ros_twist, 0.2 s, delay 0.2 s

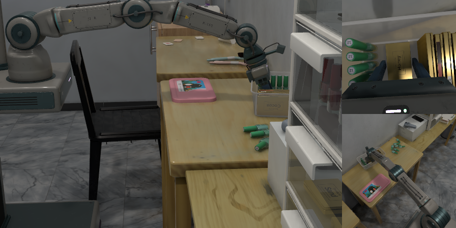R 858 -132 18, 38 -8 -92, -20 -98 0, 66. Camera 447 -1901 559, 4 95 -31, 100 -5 -1

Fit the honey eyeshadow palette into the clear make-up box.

twist: {linear: {x: -0.020, y: 0.005, z: 0.081}, angular: {x: 0.00, y: 0.00, z: 0.00}}
gripper: {position: 0.066}
